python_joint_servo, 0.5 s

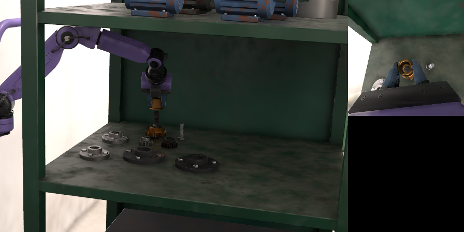R joints 11 -30 39 68 42 71 85, 550 263 1109, -11 64 -76, 98 17 0, 35. Camera 1018 -1588 1514, -21 95 -23, 97 23 5
arm.servo_j([0.199, -0.530, 0.683, 1.192, 0.739, 1.243, 1.490])
arm.gripper.move(0.035)

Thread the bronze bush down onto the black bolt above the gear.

arm.servo_j([0.200, -0.533, 0.686, 1.201, 0.742, 1.233, 1.482])
arm.gripper.move(0.020)
